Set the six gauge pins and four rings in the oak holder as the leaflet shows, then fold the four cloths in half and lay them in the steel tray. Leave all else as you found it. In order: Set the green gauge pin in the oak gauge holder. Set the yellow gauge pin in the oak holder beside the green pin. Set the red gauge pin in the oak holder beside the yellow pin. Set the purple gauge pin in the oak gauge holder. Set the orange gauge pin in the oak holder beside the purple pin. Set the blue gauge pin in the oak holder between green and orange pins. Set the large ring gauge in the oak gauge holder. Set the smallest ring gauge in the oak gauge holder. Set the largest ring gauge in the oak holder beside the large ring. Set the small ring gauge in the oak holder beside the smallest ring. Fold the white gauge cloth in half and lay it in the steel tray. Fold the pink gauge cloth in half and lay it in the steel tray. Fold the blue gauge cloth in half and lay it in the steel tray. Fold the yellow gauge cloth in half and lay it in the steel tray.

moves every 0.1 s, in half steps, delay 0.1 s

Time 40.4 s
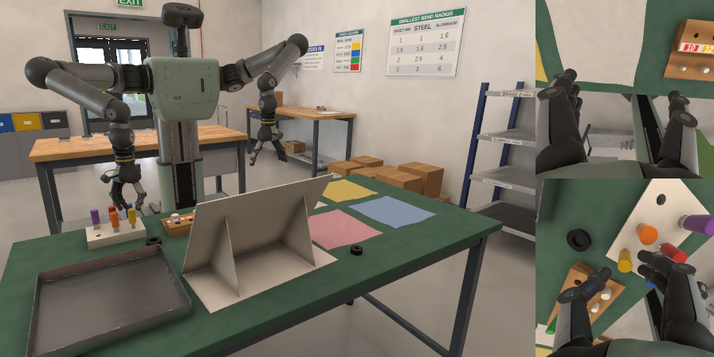C517 R381607513499600500407499536038t500471645i523527647m500527647r477602629e319499528 L498586590500600500414500449126t500576645i523426647m500426647r477426647e530470642

R501518502
R501518502499500498500
R499516502
R499512502
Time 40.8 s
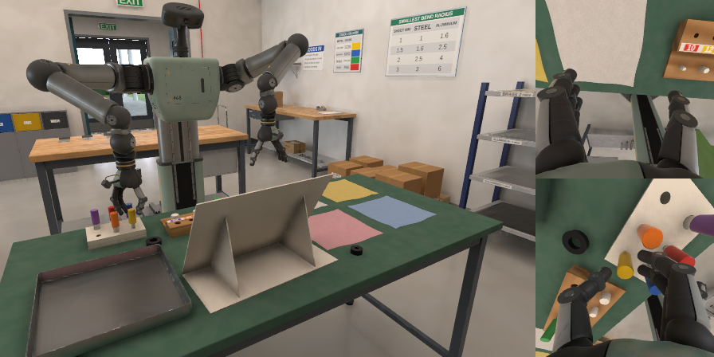C517 R381611513500600500407500536038t500471645i523527647m500527647r477602629e320501528 L498586590500600500414500449126t500576645i523426647m500426647r477426647e530470642

R501506502
R501502502
hold
hold
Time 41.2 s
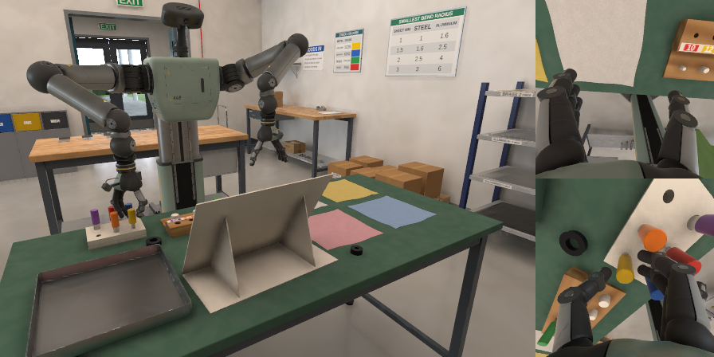C517 R381613513500600500407500536038t500471645i523527647m500527647r477602629e320502528 L498586590500600500414500449126t500576645i523426647m500426647r477426647e530470642

hold
hold
hold
R501498504
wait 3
Rt500503500i500497500m500496500
Rt500505500i500495500m500494500
Ri500495500
